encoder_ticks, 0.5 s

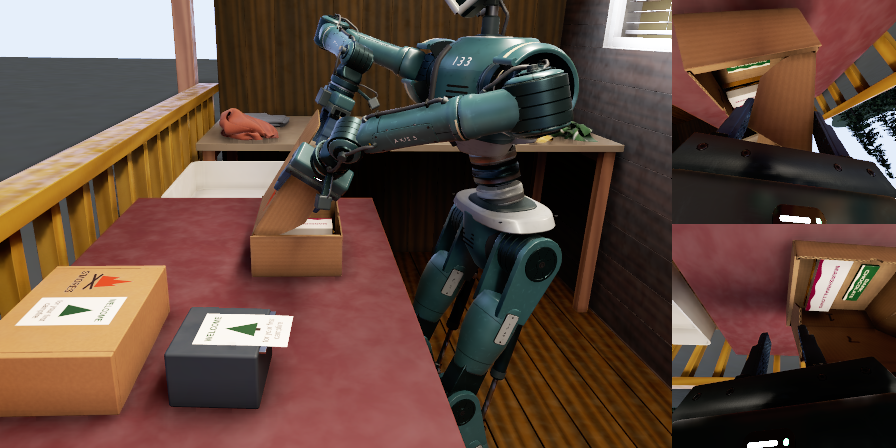R joints 113 38 -102 132 80 -85 90, 391 -119 225, 42 -6 -90, -5 99 -9, 39. L joints 98 60 -112 107 125 -32 -91, 491 148 168, 27 -72 -64, 83 -16 53, 77. Torso joints 447. Base. Camera 691 1184 476, -24 -91 -33, -97 25 1
3333,2475,882,3547,2958,1086,3074,39,3160,2735,776,3262,3469,1685,1012,77,447,0,0,2048

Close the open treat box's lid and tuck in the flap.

3362,2534,918,3471,3086,1067,2694,50,3159,2732,774,3260,3468,1684,1014,73,447,0,0,2048
